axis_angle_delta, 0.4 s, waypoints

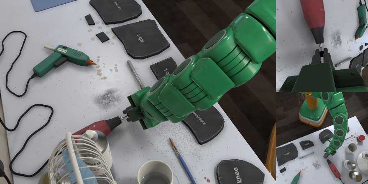R 719 486 778, 61 -18 -78, 65 -45 61, 13. Camera 454 945 1485, 30 -58 -76, -92 -39 -6

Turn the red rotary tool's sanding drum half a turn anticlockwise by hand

position: 0.0 0.1 0.0; rotation: -0.56 -0.83 0.02 8.2; gripper: 0.9
